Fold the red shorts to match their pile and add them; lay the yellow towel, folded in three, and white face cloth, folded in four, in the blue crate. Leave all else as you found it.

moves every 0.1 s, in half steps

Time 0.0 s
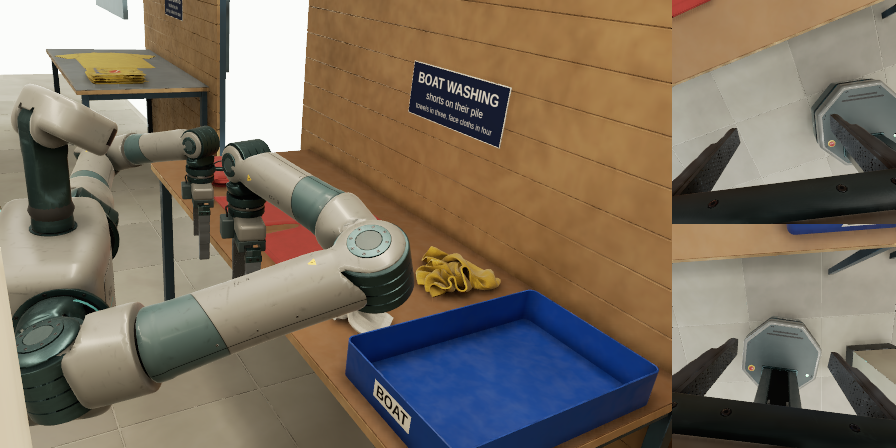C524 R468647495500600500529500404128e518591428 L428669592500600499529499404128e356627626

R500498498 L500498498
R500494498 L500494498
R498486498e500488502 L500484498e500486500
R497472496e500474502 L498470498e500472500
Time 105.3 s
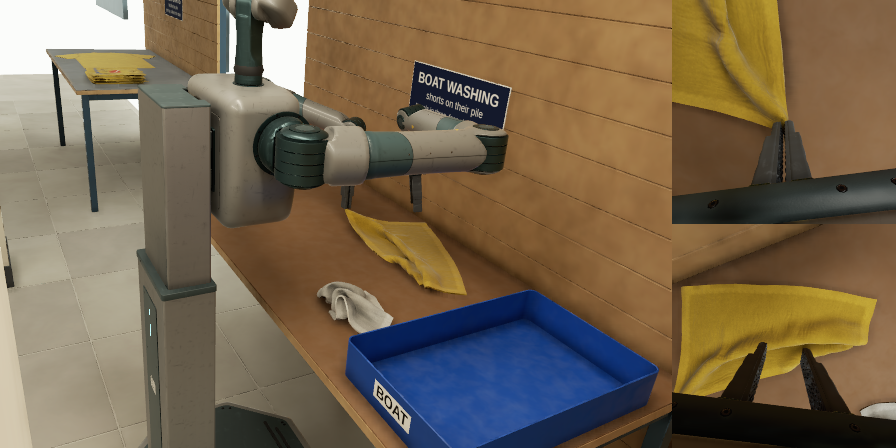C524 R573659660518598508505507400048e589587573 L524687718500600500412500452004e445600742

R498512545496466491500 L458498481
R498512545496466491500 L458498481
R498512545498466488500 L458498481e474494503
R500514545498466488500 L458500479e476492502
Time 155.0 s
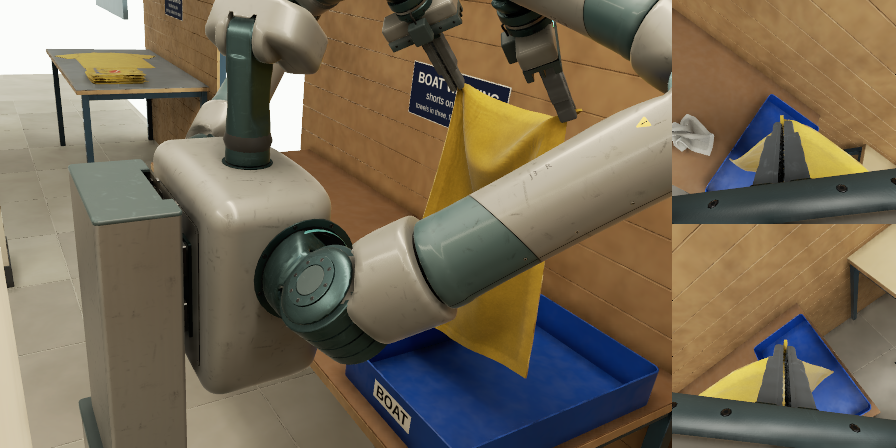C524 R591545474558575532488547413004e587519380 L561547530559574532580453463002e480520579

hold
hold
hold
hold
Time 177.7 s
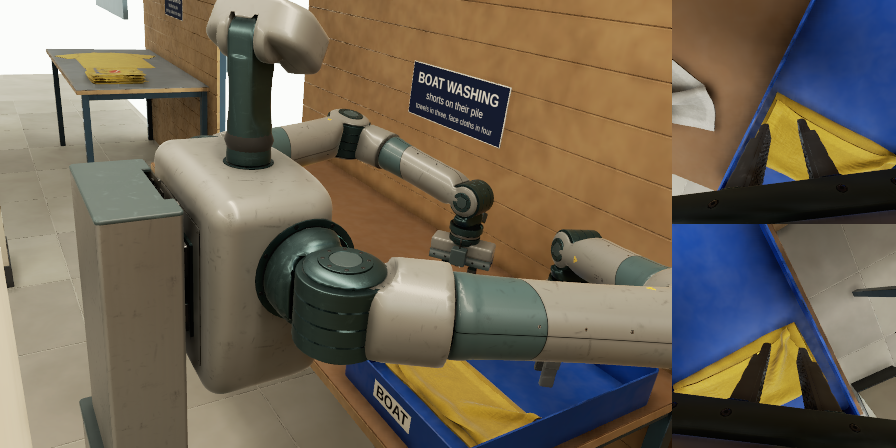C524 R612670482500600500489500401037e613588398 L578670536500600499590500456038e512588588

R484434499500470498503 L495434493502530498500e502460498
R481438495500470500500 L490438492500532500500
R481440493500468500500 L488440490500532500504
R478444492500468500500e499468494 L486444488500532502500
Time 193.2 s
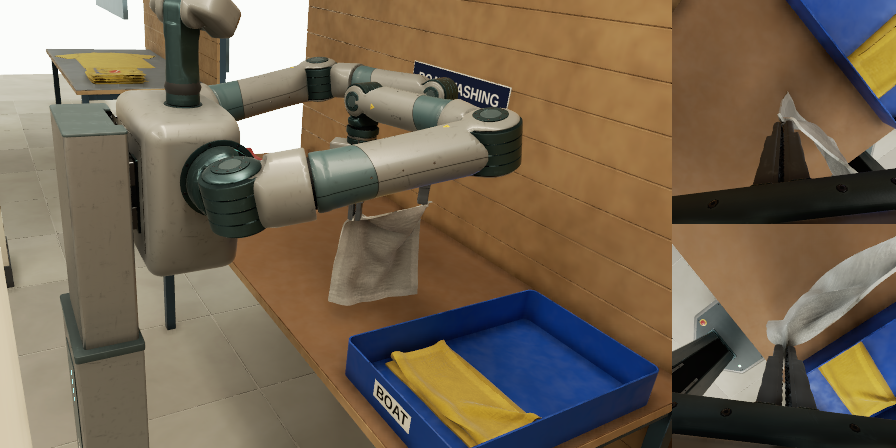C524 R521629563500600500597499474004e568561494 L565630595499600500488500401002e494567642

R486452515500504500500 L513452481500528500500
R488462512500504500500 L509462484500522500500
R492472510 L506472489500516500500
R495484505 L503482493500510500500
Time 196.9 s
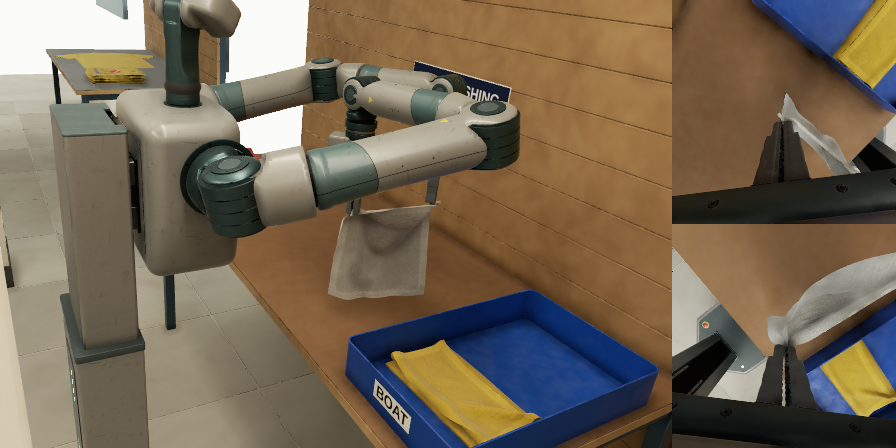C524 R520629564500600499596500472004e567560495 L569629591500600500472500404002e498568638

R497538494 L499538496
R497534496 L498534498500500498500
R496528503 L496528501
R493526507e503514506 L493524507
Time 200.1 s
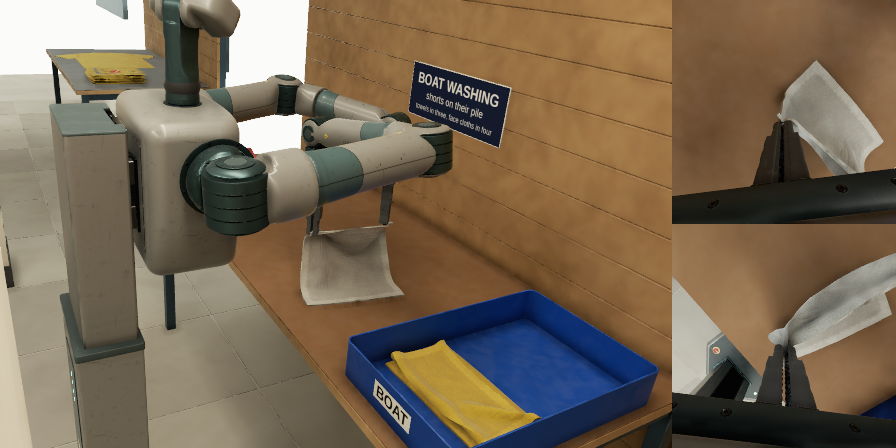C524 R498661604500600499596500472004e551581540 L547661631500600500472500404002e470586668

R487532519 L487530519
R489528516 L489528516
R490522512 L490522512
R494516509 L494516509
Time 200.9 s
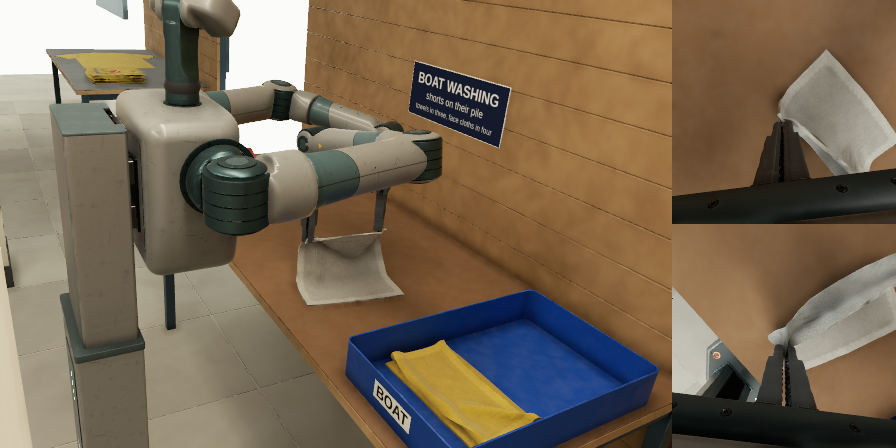C524 R495668609500600500596500472004e547586544 L544668636501600500472500404002e467589670

hold
hold
R501498496 L501496494
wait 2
R499496496 L499498496
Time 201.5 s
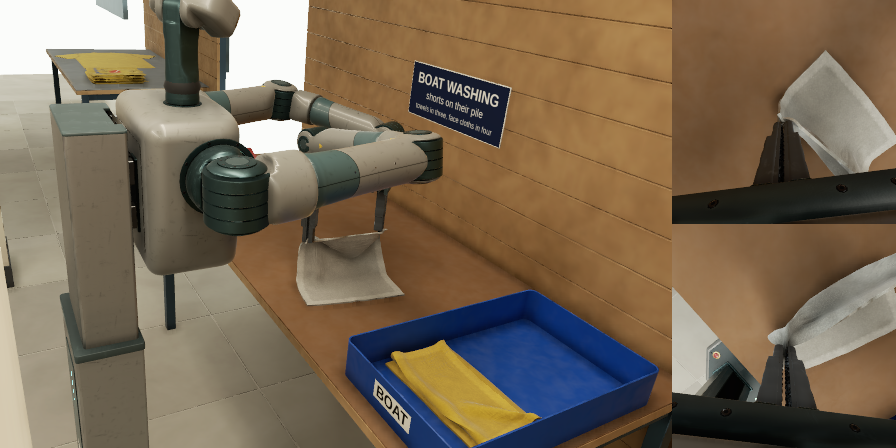C524 R496668609500600500596500472004e548586543 L544668635500600500472500404002e467589670

hold
hold
hold
R498498500500502500500 L499498496500502500500
R497500505500506500500 L501498496500506500500
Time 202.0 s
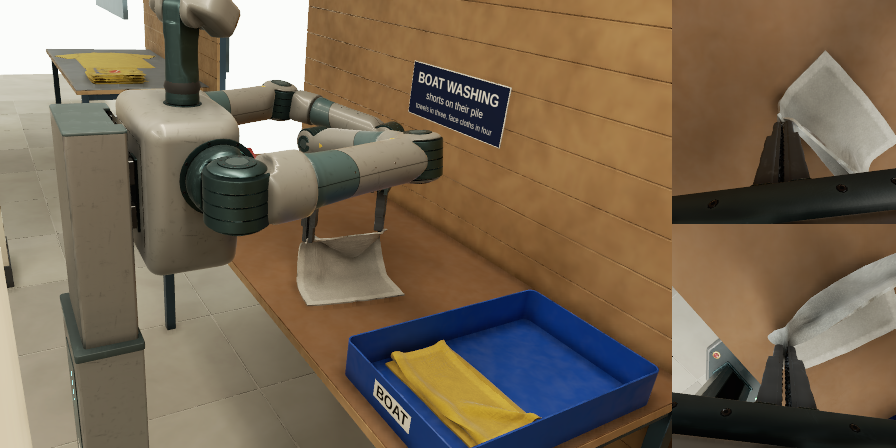C524 R495668609500600500596500472004e548585543 L544668635501600500472500404002e467589670

R494500509500508500500 L501498496500508500500
R492500514502510500500 L501498496500510500500
R493500516502512500500 L501498496500512500500
R493498516502512500500 L503498495500512500500
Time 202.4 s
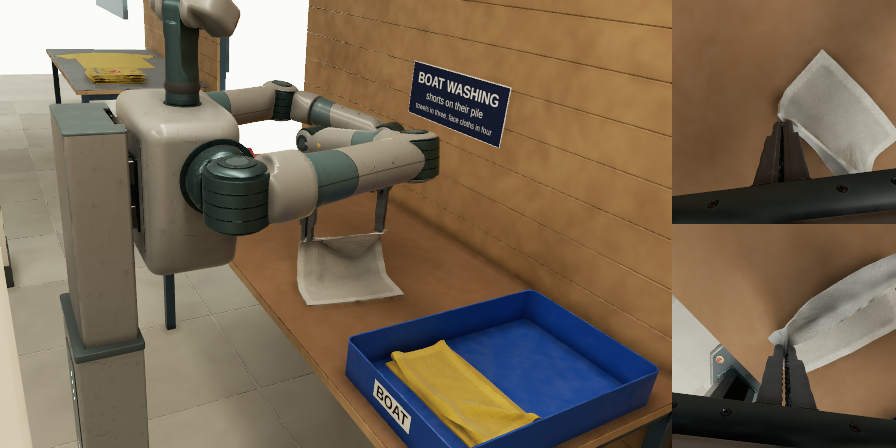C524 R495668611500600500594500466004e546586545 L545668635500600500467500406002e467590670

R493498516500512500500 L503498495500512500500
R493498516500512500500 L503498495500512502500
R493500516500512500500 L501498496500512502500
R492500514502510500500 L501498496500510500500
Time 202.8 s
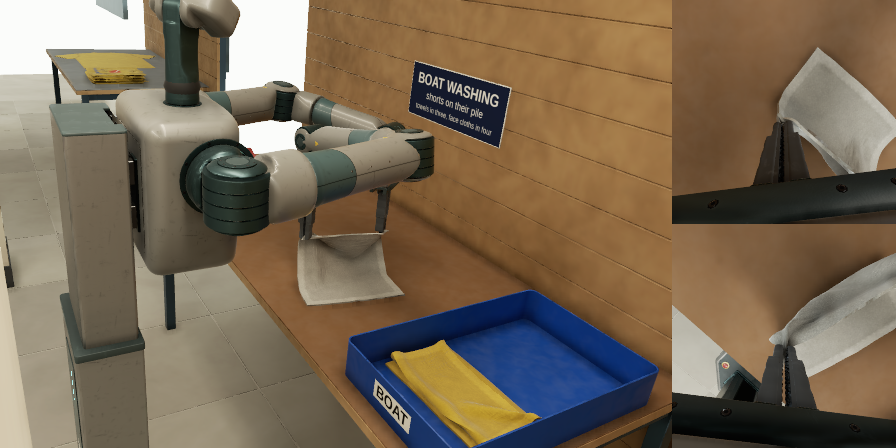C524 R493668614500600500592500460004e544586548 L546668635499600500460499409002e468590669

R494500511502508500500 L501498496502508500500
R495498507502506500500
R496498503500504500500 L501498496500504500500
hold
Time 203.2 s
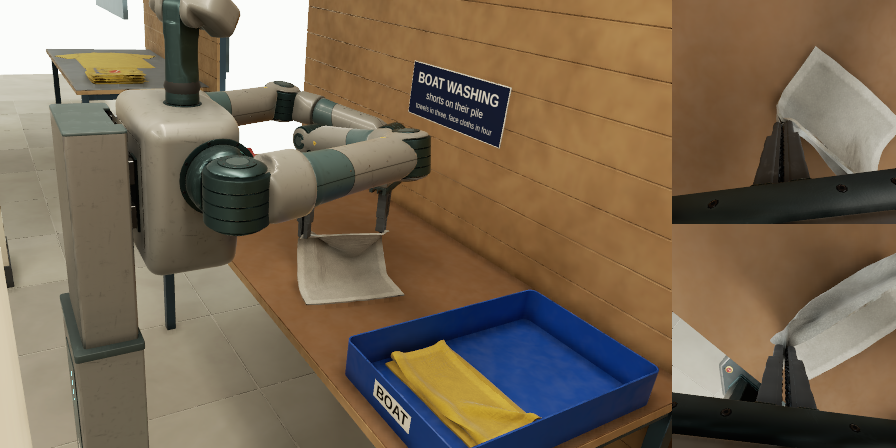C524 R493669616500600500590500456004e543587549 L546668635500600500456500410002e469590669

hold
hold
R502502489 L501502492502500500500
R505508483502502500500 L503506483e513498492
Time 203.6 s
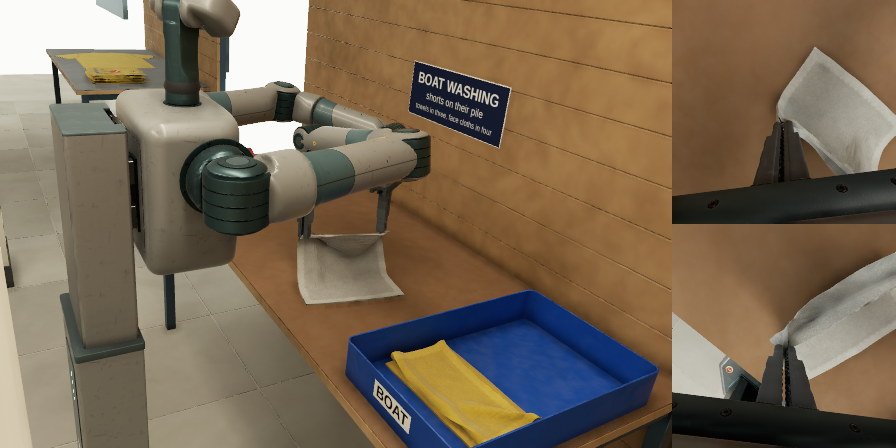C524 R493669616500600500590500456004e543587549 L546669634500600500456500410002e469590669

R508514474 L506514475
R509518470502500502500 L509518470504500501500
R508520468502500502500 L509520470
R508522468502500502500 L510522468504500501500
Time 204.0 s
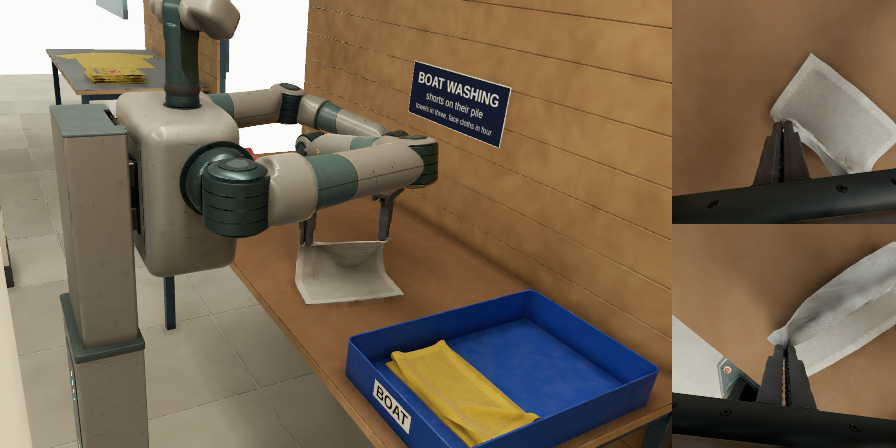C524 R495673611499600502590501456004e546589545 L548673629499600502456501410002e473591666

R508524466502502502500 L508522468
R508524468502502502500 L508524468504500501500
R508524468505500503500 L508524468
R508524468 L508526468504500501500
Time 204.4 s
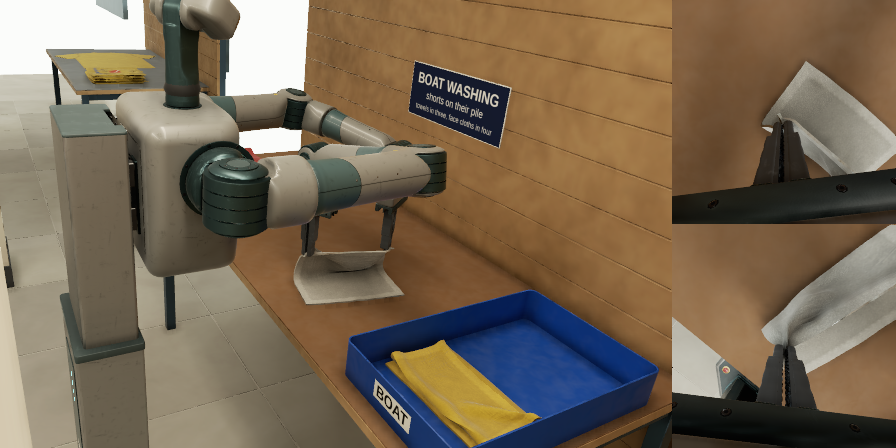C524 R496677606498600504590503456004e550592541 L549677624498600504456503410002e477593663

R510526468 L509524470
R509526470502500502500 L509526470504500501500
R509526472504502501500 L509526472
R509526470505502503500 L509528470504502501500
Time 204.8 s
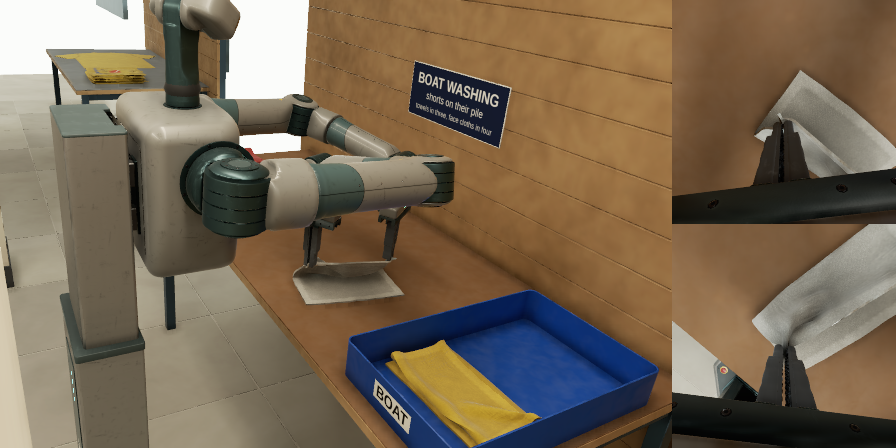C524 R498682601498600506589505456004e554595536 L551682619497600506456504410002e482596659

R509528470505500503500 L509526470504500501500
R507528470 L509526470504500501500
R507526472502500502500 L508526474504500501500
R504524477502500502500 L506524477
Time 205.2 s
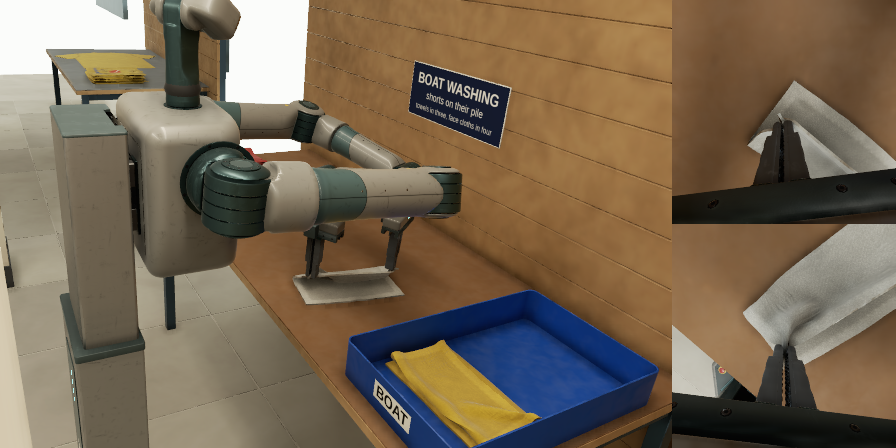C524 R500688596496600508589507456004e557599530 L553688614496600508456506410002e486599654

R503518483504500501500 L503518481502500502500
R503514485 L503512485
hold
L499502496
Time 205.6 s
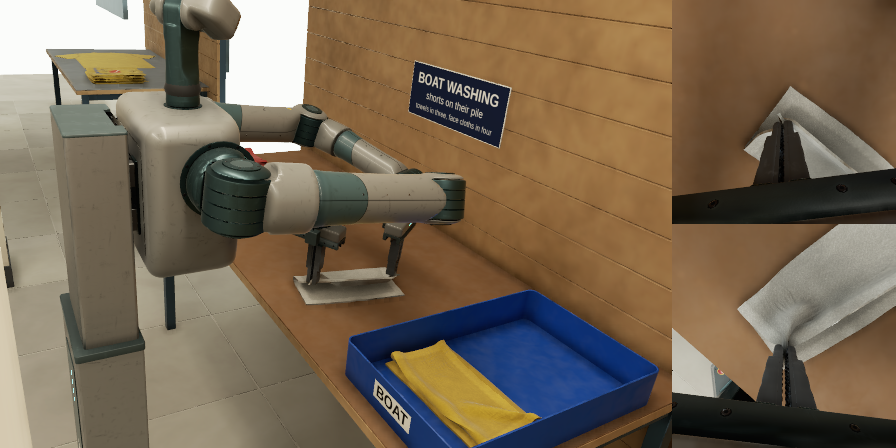C524 R500690594496599509590508456004e558601527 L554690612495599509456506410002e488601652

hold
hold
hold
R499504496 L501502494
R501508492500502502500 L503508491
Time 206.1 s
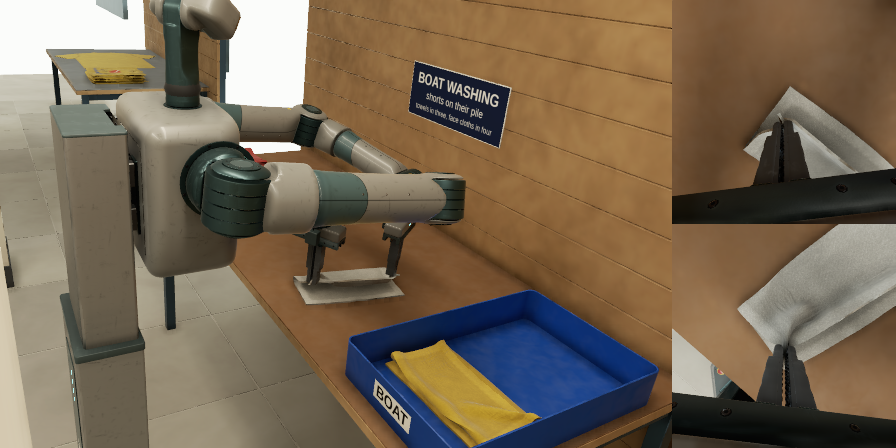C524 R500690594496599509590508456004e558601527 L553690612495599509456506410002e488601652

R501516486 L505514485e517504481
R501518484 L507518481e516508479
R501520482 L508520478502502500500
R501520484 L507522481
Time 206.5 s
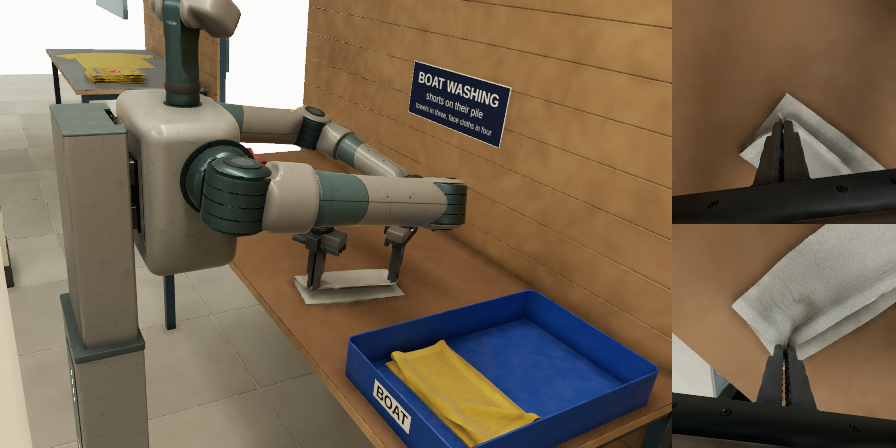C524 R501694591495599509589509456004e559603525 L555694609495599509456506410002e490603649

R501520484 L505520483
R501518486 L505516483
R500514488 L504512487
R498510490 L504508489
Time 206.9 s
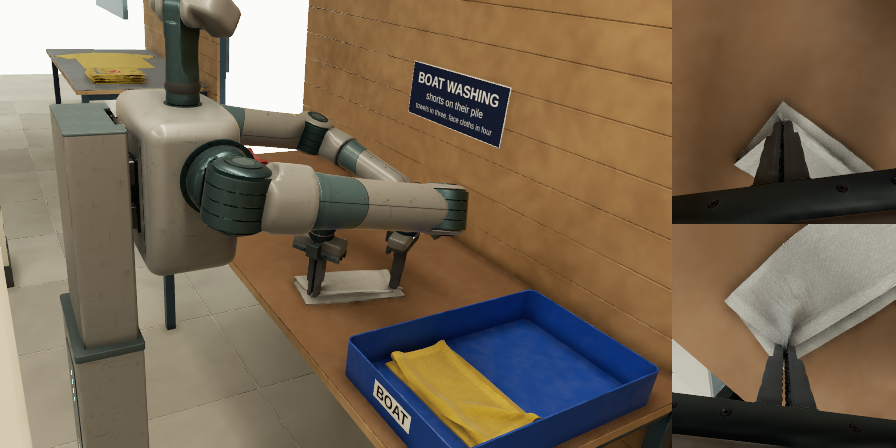C524 R501697589495599509589509456004e559606523 L556697606495599510455507411002e492605646

L501504494
R499502496
hold
L500498498
R498498498
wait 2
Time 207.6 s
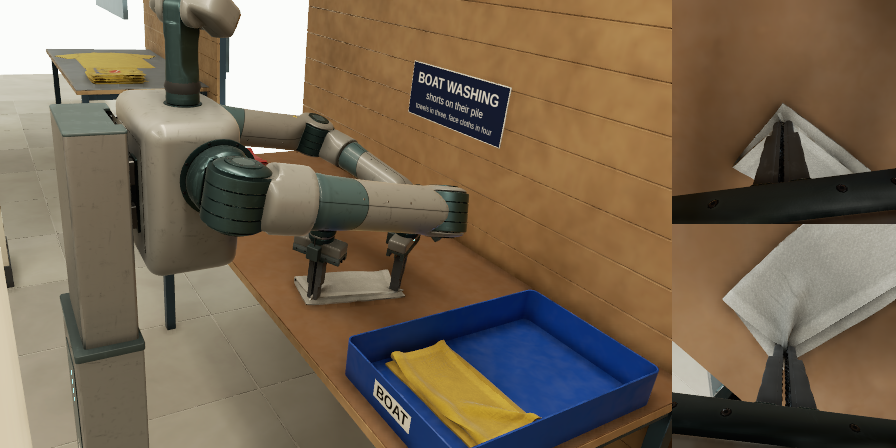C524 R501698588495599509589508456004e560606523 L556698606495599510455507411002e492606645

hold
R496498499
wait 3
R498498498500500500510 L500498498500500500512
R498498498500500500509
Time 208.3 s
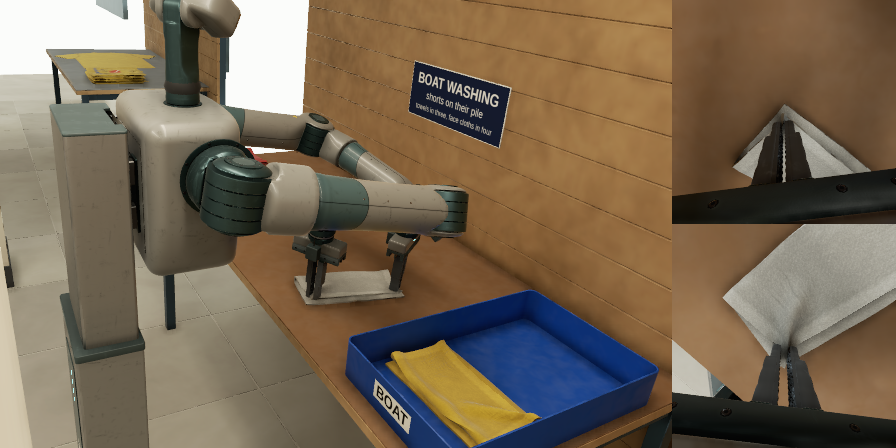C524 R501698588495599509589508456014e559606523 L556698606495599510455507411014e492606645

hold
hold
R500498498500500500514 L498498498500500500514
hold
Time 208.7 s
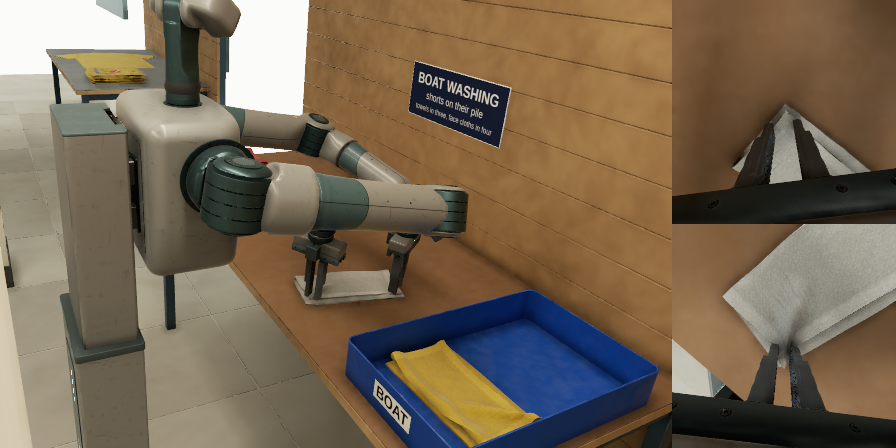C524 R501698588495599509589508456028e559606523 L556698606495599510455506411028e492606645

hold
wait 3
R500490498500500500503 L500490498
R499474496500498500500 L499474496498500498500
R501454494498502498500 L501454496496500499504
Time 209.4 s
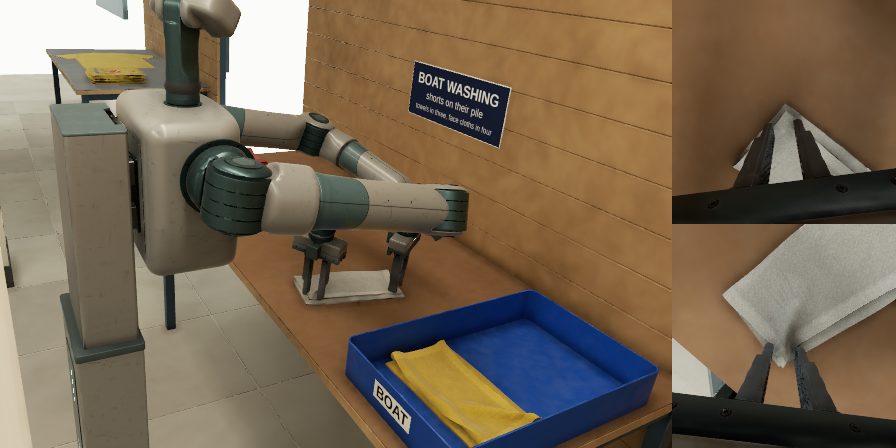C524 R501696588495599509589509456030e560605523 L557697605495599509455506411028e492605645

R500438490496508499500 L499436496496504499500
R504428489495514497505 L498426498493508497504
R505426485493522497500 L496424501493510497500
R507428484493526497504e506442499 L491428506493512497504e484458525
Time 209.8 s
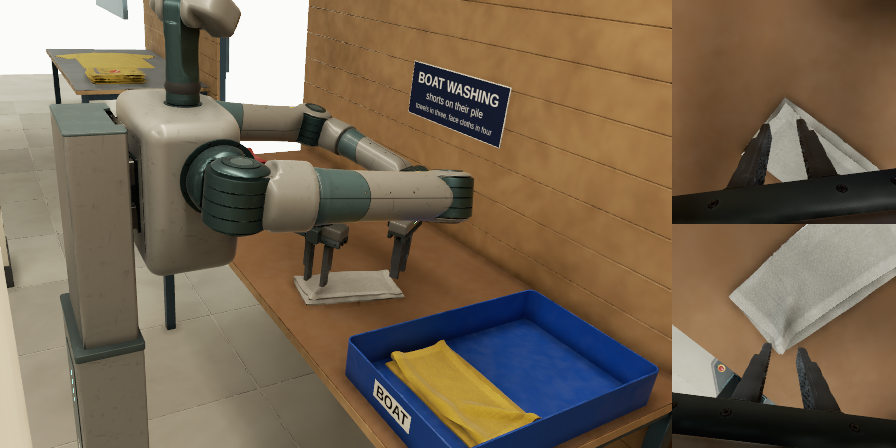C524 R502685587497600507586506449035e561597523 L556685605497600506452504412036e490599649

R507430484491528497500e502446502 L489430508493514497500
R509436484493528497504 L486436515493514497503
R512442486493526497500 L484442515493514497500
R512454486494522499500 L482454515496512499500
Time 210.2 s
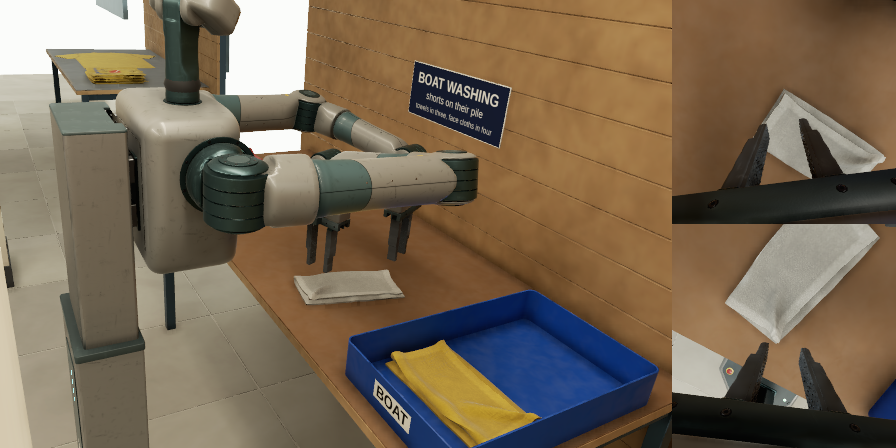C524 R504673584499600503576502435043e561588523 L554673608499600502445501417043e486591655

R510466488496518499500 L486462513496508499500
R506478491498512500500 L489476508498506500500
R503488493 L494488503
hold
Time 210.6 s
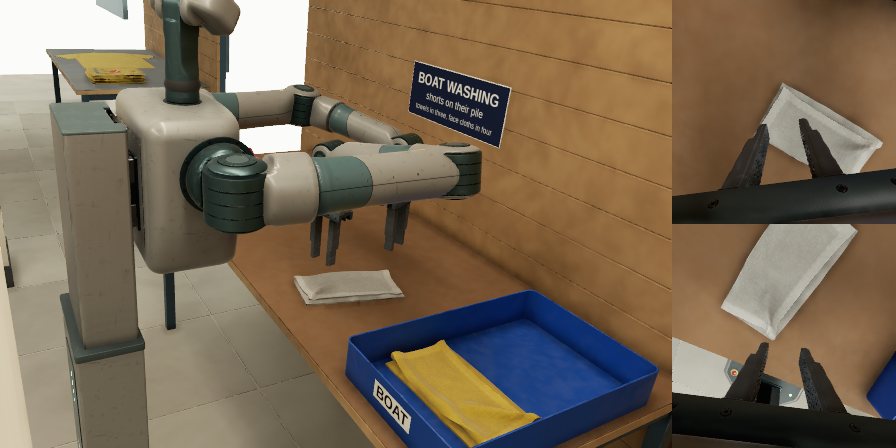C524 R505668583500600501570501428043e562585521 L553668610500600500441500419043e483589658

hold
hold
R500498502500508498500 L492494510
R503498504500516498503 L484488523500502500503
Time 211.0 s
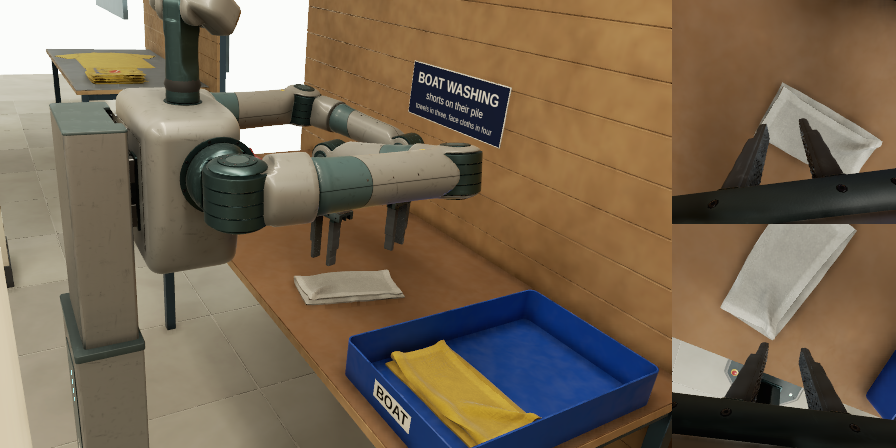C524 R506668583500600501569501427043e562585522 L552668610500600500441500419043e483589658

R507498507500528500500 L476482537500506500500
R510500508500534500500 L470478546500508500500
R512500510500538500500 L466476551500508500500
R512500510500540500500 L465476553500508500500
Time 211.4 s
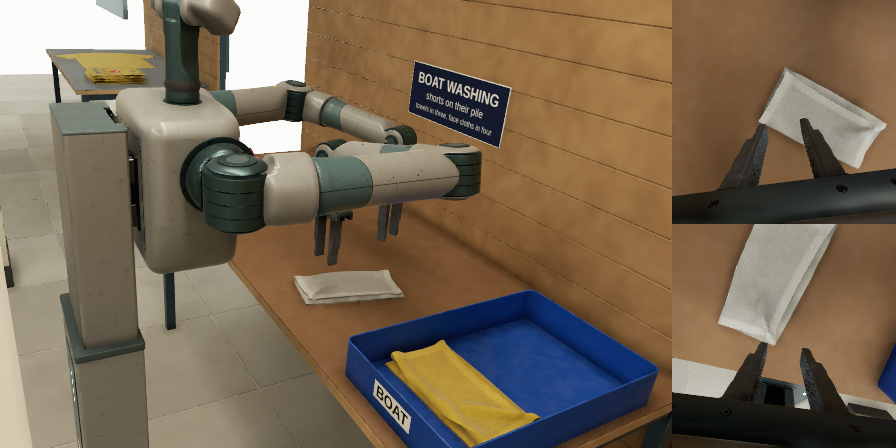C524 R507668584500600500553500415046e562585522 L548665618500600500438500422046e476587664

R510498512500540500500 L465476551500508500500
R510498512500540500503 L463478551500508500500
R510498512500540500500 L463480551500508500500
R512500512500540500500 L462480550500508500503
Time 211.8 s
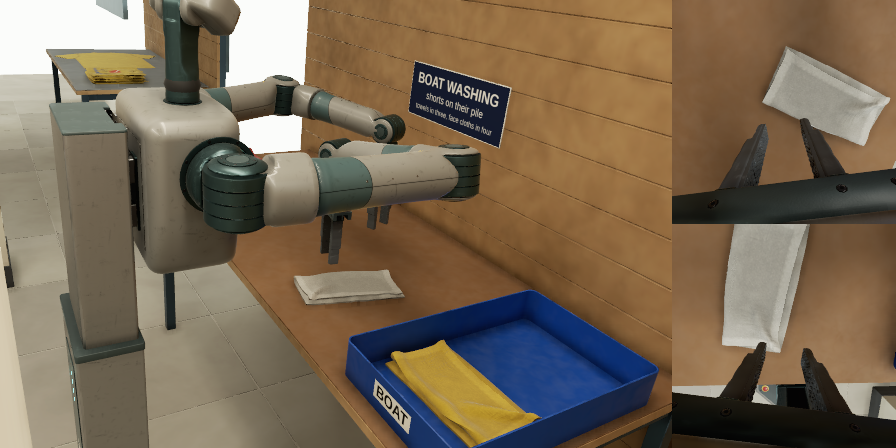C524 R509668587500600500530500405049e562586522 L541661628500600500434500425046e467586670

R512500512500540500500 L464480547500508500500
R512500512500540500500 L464480547500508500500
R512500512502540498500 L464482547502506500500
R512500512502540498504 L464482547502506500500
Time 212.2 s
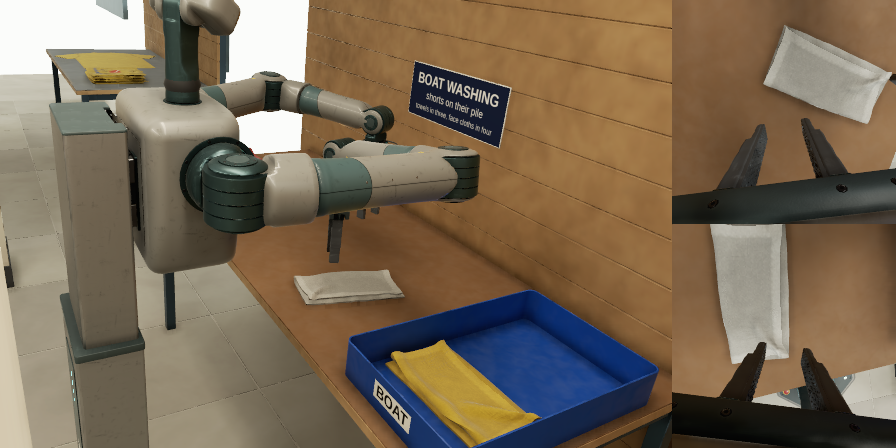C524 R512669590500600500505500400049e561587523 L535658637500600499430500428049e458585675

R512500512500540500500 L463484545500508502500
R512500512500540500500 L463486545500508502500
R513502514500540500500 L463488543500508500500
R513502514500538500500 L463488543500508500500e458490516
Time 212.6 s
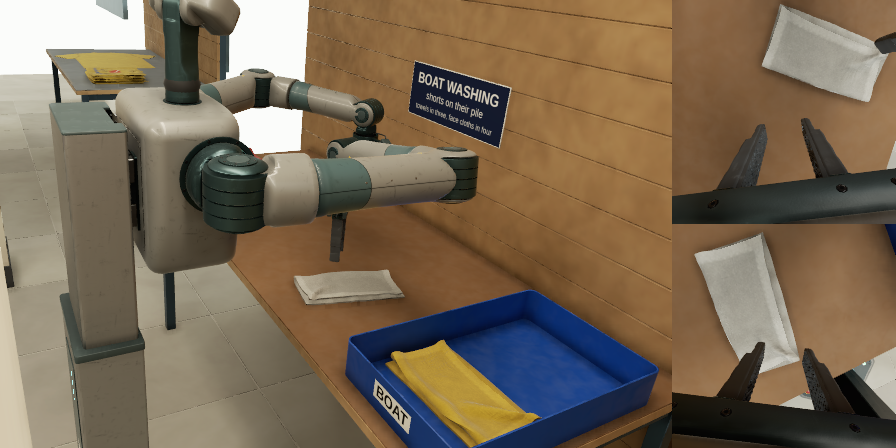C524 R514669592500600499480499402053e561588523 L529656646500600499427500432049e450584679

R513502514500538500500e499504506 L463490541500508500500e456494516
R513500514502540500503e497500507 L461490542500508500503e460498513
R513500518502540500500 L458490540502508500500e456500514
R514506520500540500500 L456492538502510500500e457500512
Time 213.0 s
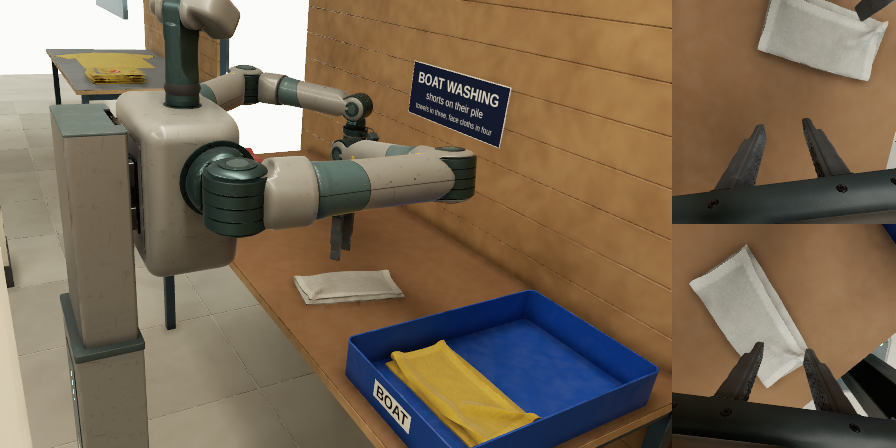C524 R517670596500600500457500410056e561588524 L522654654501600499424500436052e441583682

R516508521500540500500 L454492537500510500500e453498512
R518510523500540498503 L451492535500508502500e450504513
R519512525502540498500 L449492534500508502500e451500511
R516518523502540500500 L446496530500508502504
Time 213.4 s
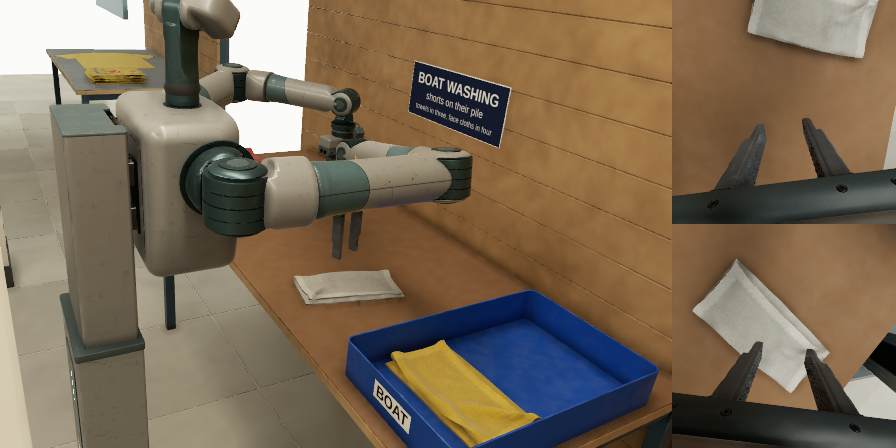C524 R520672600500600499435500424059e559589527 L514653661500600500420500440052e431583685

R516520523502540500500 L446494528500510500500
R516518523502540500500 L446492528500510500500
R514522522500538498500 L446492528500510500500
R511526518500538500503 L446494526500508500503
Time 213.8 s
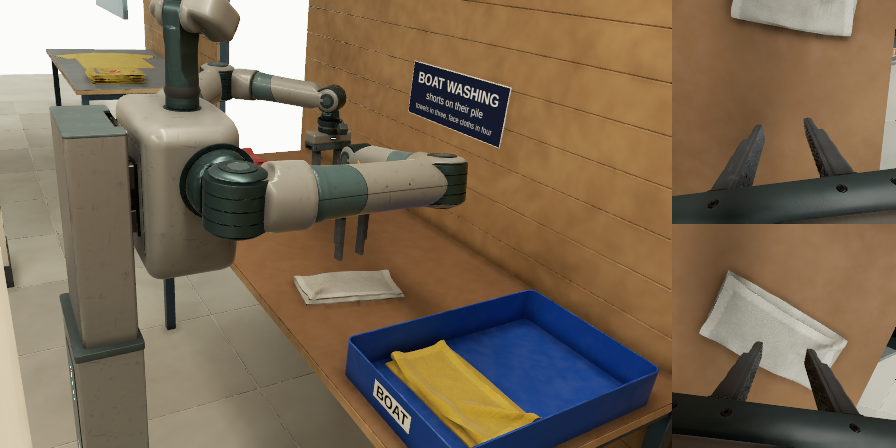C524 R523676605500600499418500442059e558593529 L504653667500600499416500445056e420583686

R511530516500540500500 L448496526502508500500
R510534512502540500504 L450496525502508500500
R507536507502536498500 L452496525500508502500
R503544504502532498500 L453496523500508502500
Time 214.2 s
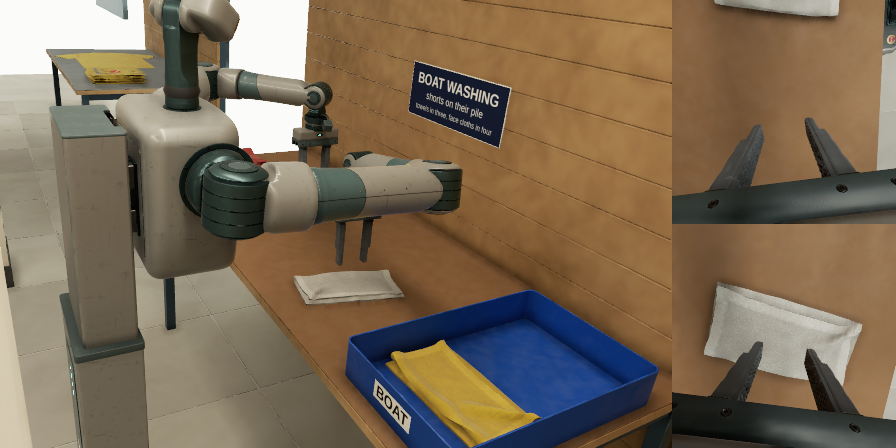C524 R525682608500600499407500464059e557597531 L495652672501600500414500449059e410584687

R500560500502522500500 L461498519
R500574498 L467498518e469496499
R500572498 L476498514
R500558498 L481498509
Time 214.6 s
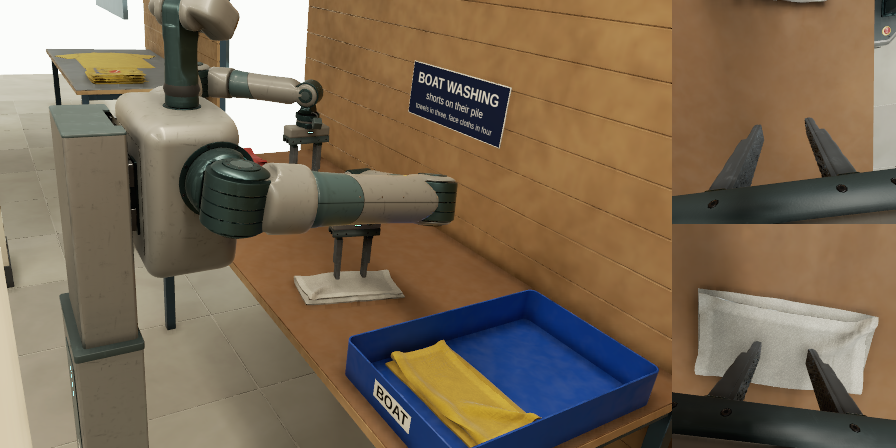C524 R525694608500600500404500473063e555605531 L489652676500600500413500451059e404584687

R500536498
hold
L498496498
hold
hold
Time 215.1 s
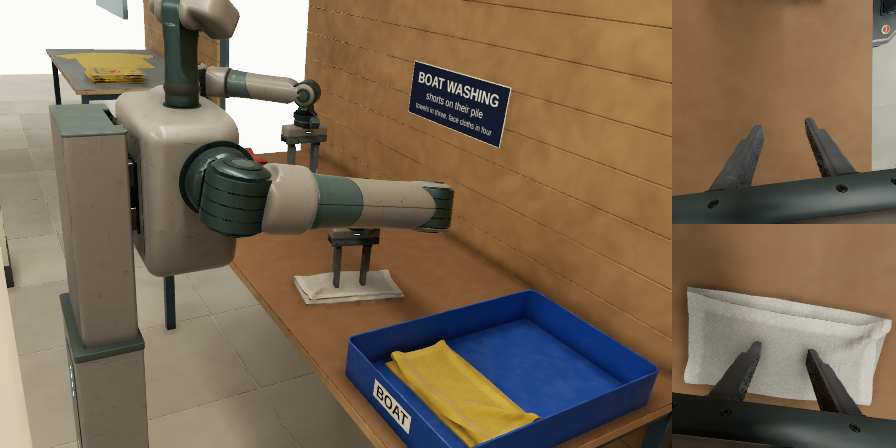C524 R525699608500600500404500473063e554608532 L487652677500600500413500451059e403584687

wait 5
R499500496
R499502496
R499506496
R500506498
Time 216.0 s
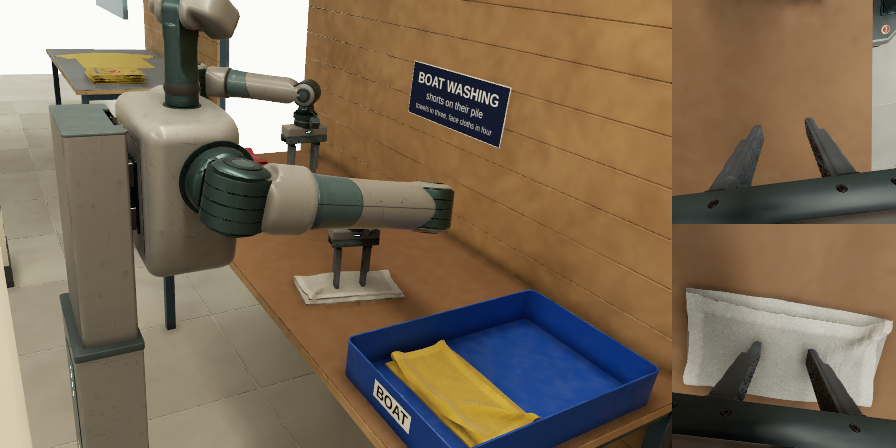C524 R525700608500600500404500473063e554608531 L487652677500600500413500451059e403584687

R500508498
R500508498
R500508498
hold
R500506498500500500492
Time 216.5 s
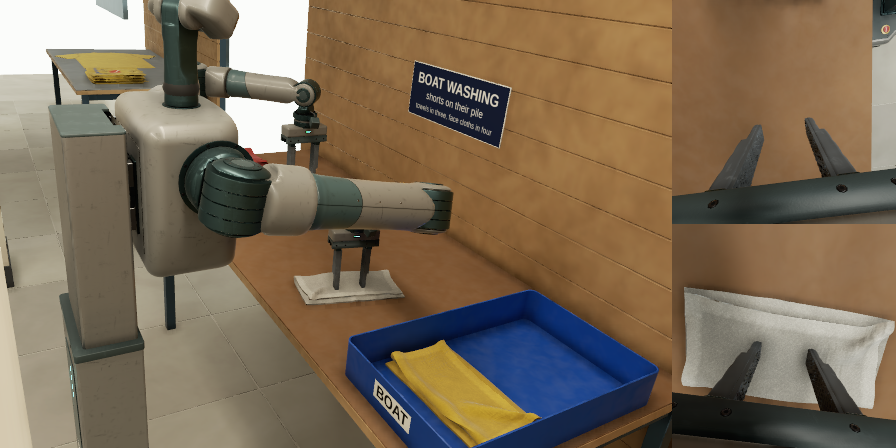C524 R525700608500600500404500473063e554609532 L487652677500600500413500451059e403584687

hold
hold
hold
R499506496500500500493
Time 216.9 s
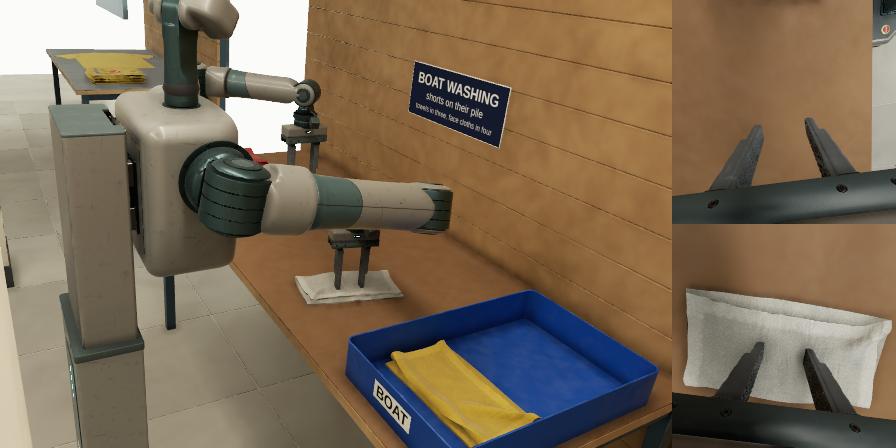C524 R525700608500600500404500473056e554609532 L487652677500600500413500451059e403584687

hold
hold
hold
R499506496500500500493
hold
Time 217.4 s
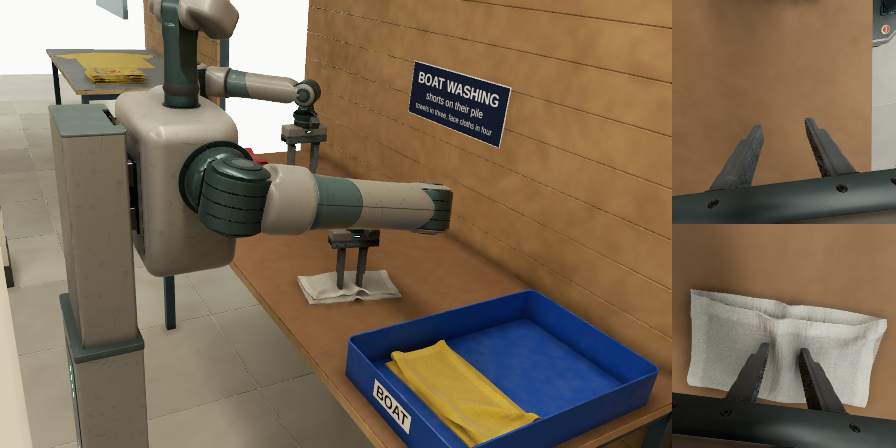C524 R525700608500600500404500473042e554609532 L487652677500600500413500451059e403584687

hold
hold
R499506496500500500492
hold
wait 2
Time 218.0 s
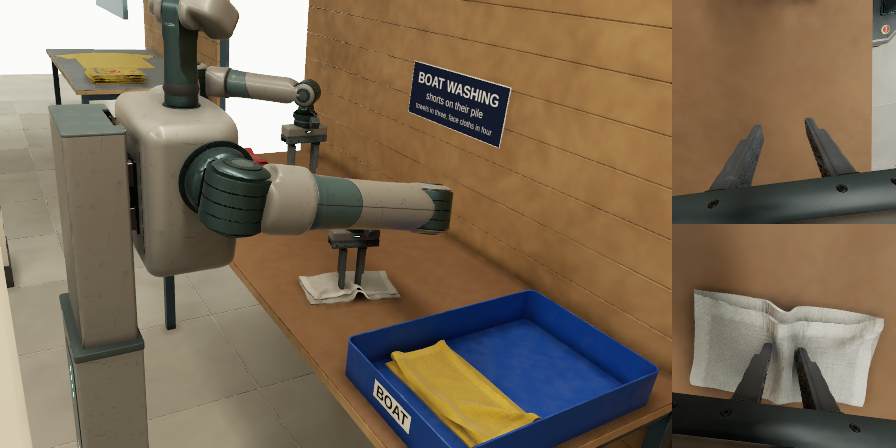C524 R525700608500600500404500473035e554609532 L487652677500600500413500451059e403584687

R499506496500500500493
hold
hold
hold
R499506496500500500493
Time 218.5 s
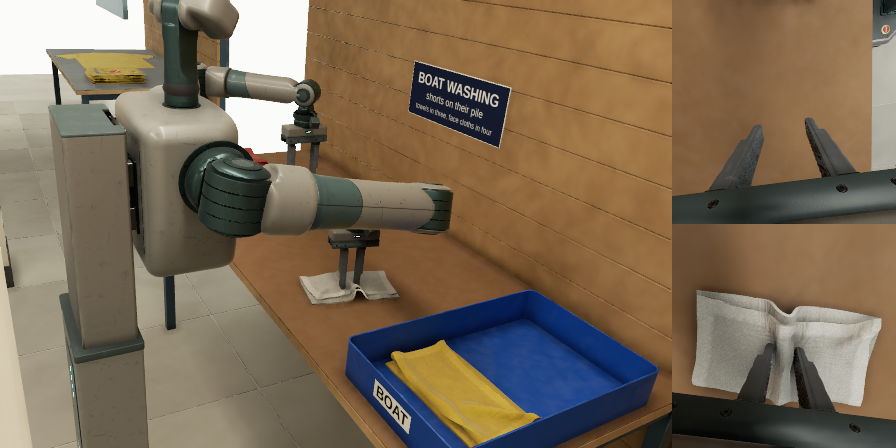C524 R525700608500600500404500473028e554609532 L487652677500600500413500451059e403584687

hold
hold
hold
R499506496500500500492
hold
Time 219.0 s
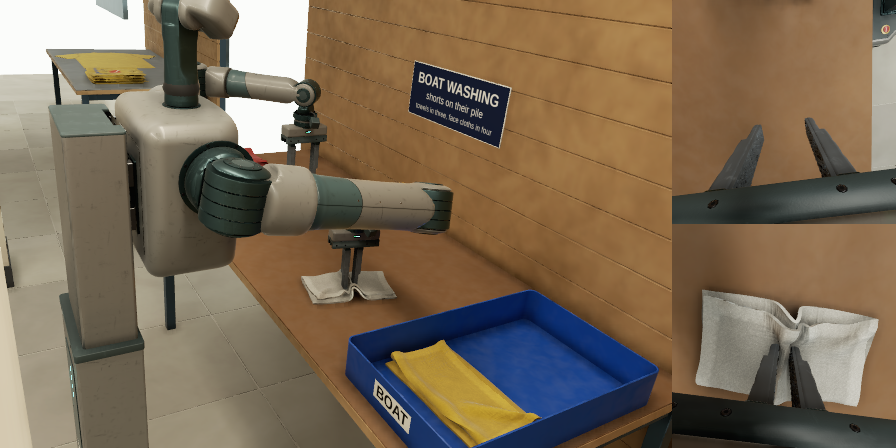C524 R525700608500600500404500473015e554609531 L487652677500600500413500451059e403584687

hold
hold
R499506496500500500492
hold
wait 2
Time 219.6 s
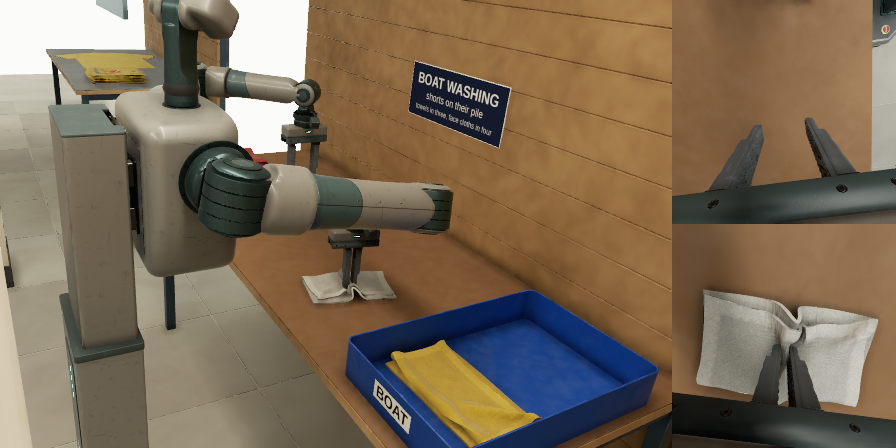C524 R525700608500600500404500473010e554609532 L487652677500600500413500451059e403584687

R499506496500500500495
hold
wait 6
R499490496
R499480496
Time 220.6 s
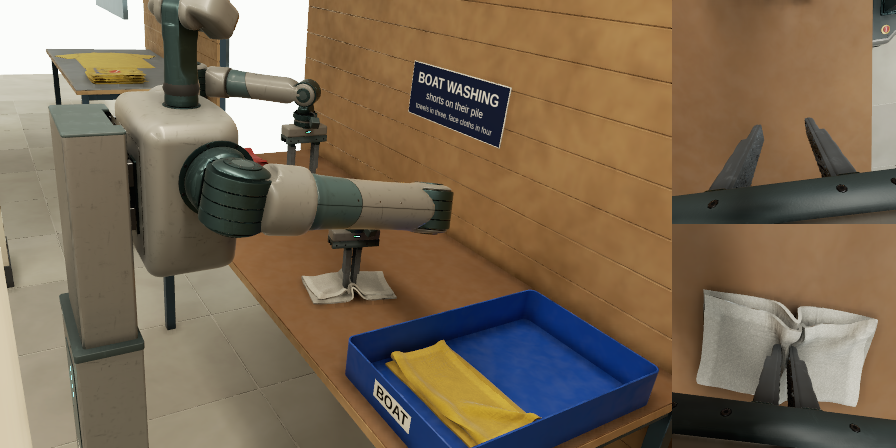C524 R525700608500600500404500473008e554608531 L487652677500600500413500451059e403584687

R499464496
R499452496
R497442496
R498440498
